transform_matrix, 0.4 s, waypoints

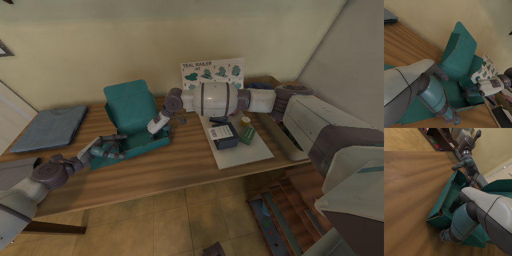R 683 -61 25, 19 -9 -98, 4 100 -8, 32, tips 21 19 154, 22 87 153, 9 55 91. L 672 131 65, -14 -94 -32, -99 12 9, 71, tips 21 7 153, 27 -115 157, 8 -54 93. Base. Camera 211 -33 592, 60 -27 -75, -42 -91 0
right matrix: -0.981 0.036 0.191 0.683 0.019 0.996 -0.088 -0.061 -0.193 -0.082 -0.978 0.025; gripper: 0.032; thumb: 0.021 0.019 0.154; index: 0.022 0.087 0.153; middle: 0.009 0.055 0.091
left matrix: 0.045 -0.988 -0.145 0.672 -0.327 0.122 -0.937 0.131 0.944 0.089 -0.318 0.065; gripper: 0.071; thumb: 0.021 0.007 0.153; index: 0.027 -0.115 0.157; middle: 0.008 -0.054 0.093
base: 0.000 0.000 0.000

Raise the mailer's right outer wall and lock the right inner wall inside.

right matrix: -0.985 0.028 0.172 0.682 0.008 0.993 -0.121 -0.064 -0.174 -0.118 -0.978 0.004; gripper: 0.028; thumb: 0.021 0.026 0.153; index: 0.021 0.093 0.154; middle: 0.009 0.054 0.091
left matrix: 0.092 -0.988 -0.125 0.679 -0.318 0.090 -0.944 0.130 0.943 0.127 -0.306 0.054; gripper: 0.077; thumb: 0.021 0.004 0.154; index: 0.017 -0.132 0.152
